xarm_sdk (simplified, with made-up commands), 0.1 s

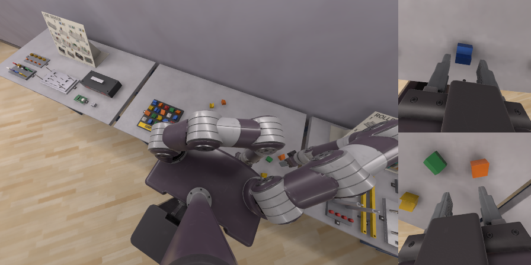R 345 -380 72, 1 0 -100, 80 -60 1, 48. L 212 -132 57, 0 0 -100, 3 -100 0, 48. Base. Camera -9 23 888, 32 17 -93, 47 -88 0
right.set_servo_cartesian([345.1, -380.4, 72.2, 179.6, 0.0, 53.4])
right.set_gripper_position(438)
left.set_servo_cartesian([211.7, -132.0, 57.0, 179.9, 0.2, 1.5])
left.set_gripper_position(438)
base.move(0.0, 0.0, 0.0)

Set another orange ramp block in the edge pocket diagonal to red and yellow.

right.set_servo_cartesian([345.4, -380.4, 72.1, 179.6, 0.1, 53.4])
left.set_servo_cartesian([215.6, -130.2, 38.2, 180.2, -0.2, 2.0])
base.move(-0.1, -0.1, 0.0)
